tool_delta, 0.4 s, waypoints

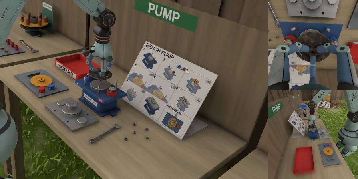R -79 597 1221, 1 100 0, -26 0 97, 24, tips 0 -21 132, 16 10 132, -18 9 132. Base. Camera 758, 6 48 88, 99 -12 0

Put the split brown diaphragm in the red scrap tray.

R527647486500499481485t500505497i494496496m507496496 B500500500
